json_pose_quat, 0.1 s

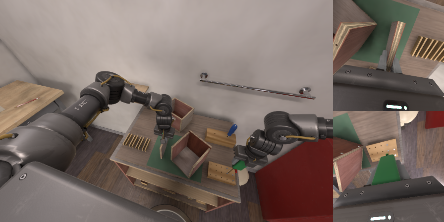R 446 -243 204, 1 1 -100, 2 -100 -1, 42. L 493 153 137, 0 0 -100, -1 100 0, 11. Base. Camera 128 24 805, 65 21 -73, 30 -95 0
{"right": {"position": [0.446, -0.243, 0.204], "rotation": [0.003, -1.000, -0.008, -0.003], "gripper": 0.042}, "left": {"position": [0.493, 0.153, 0.137], "rotation": [0.001, -0.005, 1.000, -0.001], "gripper": 0.011}, "base": [0.000, 0.000, 0.000]}

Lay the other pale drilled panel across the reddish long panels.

{"right": {"position": [0.446, -0.243, 0.206], "rotation": [0.003, -1.000, -0.008, -0.004], "gripper": 0.032}, "left": {"position": [0.492, 0.152, 0.170], "gripper": 0.000}}
